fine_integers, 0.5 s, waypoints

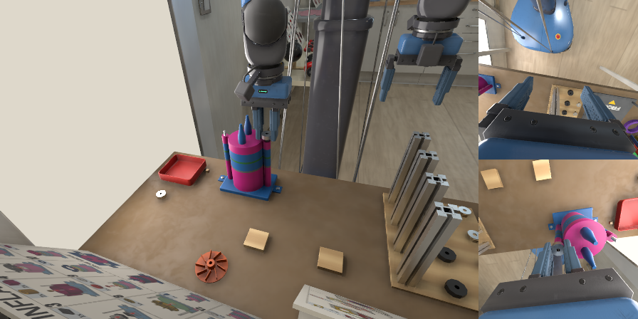R 368 -114 170, 0 0 -100, 4 -100 0, 23. L 213 171 213, 0 0 -100, 0 100 0, 94. Base. Camera 830 22 462, -73 -33 -60, -36 93 -8
36832,-11399,17031,-31404,-593,-56,2341,21287,17114,21265,1,-31409,1,9400,0,0,0

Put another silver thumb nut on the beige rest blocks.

36825,-11433,17272,-31278,-1958,30,1941,21247,17096,21284,0,-31414,-2,9400,16,-26,-6
